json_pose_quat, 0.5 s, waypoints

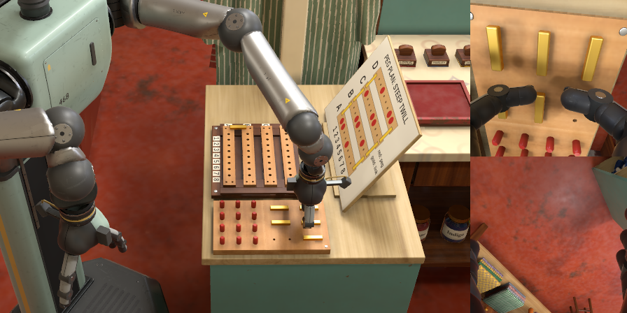R 421 -383 282, 0 0 -100, 0 100 0, 126, tips 0 -75 145, 23 74 147, 0 74 147, -23 74 147. L 655 133 42, -5 6 -100, 46 -89 -8, 19, tips 0 19 129, 23 -102 129, 0 -18 131, -23 -102 129. Base. Camera 1007 -999 1300, -32 67 -67, 90 44 1
{"right": {"position": [0.421, -0.383, 0.282], "rotation": [0.002, 0.000, -1.000, -0.001], "gripper": 0.126, "thumb": [0.000, -0.075, 0.145], "index": [0.023, 0.074, 0.147], "middle": [0.000, 0.074, 0.147], "ring": [-0.023, 0.074, 0.147]}, "left": {"position": [0.655, 0.133, 0.042], "rotation": [0.037, -0.971, -0.237, 0.016], "gripper": 0.019, "thumb": [0.000, 0.019, 0.129], "index": [0.023, -0.102, 0.129], "middle": [0.000, -0.018, 0.131], "ring": [-0.023, -0.102, 0.129]}, "base": [0.000, 0.000, 0.000]}

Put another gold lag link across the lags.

{"right": {"position": [0.422, -0.383, 0.282], "rotation": [0.001, 0.000, -1.000, 0.001]}, "left": {"position": [0.692, 0.104, 0.024], "rotation": [0.037, -0.971, -0.237, 0.010], "gripper": 0.021, "thumb": [0.000, 0.020, 0.129], "index": [0.023, -0.101, 0.130], "ring": [-0.023, -0.101, 0.130]}, "base": [0.001, 0.000, 0.000]}
